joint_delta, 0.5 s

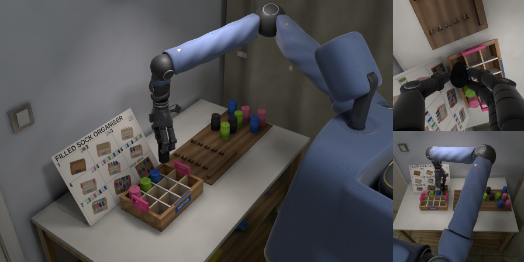R joints 112 11 -112 93 -71 21 3, 774 76 977, -1 0 -100, -98 20 1, 36, tips 0 -29 176, 15 29 177, -15 28 178. Torso joints 647. Base. Camera -331 873 1960, 62 -55 -56, -66 -75 0

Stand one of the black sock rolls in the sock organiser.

R464489474498524461508485t500503500i500498499m500497499 B500500500
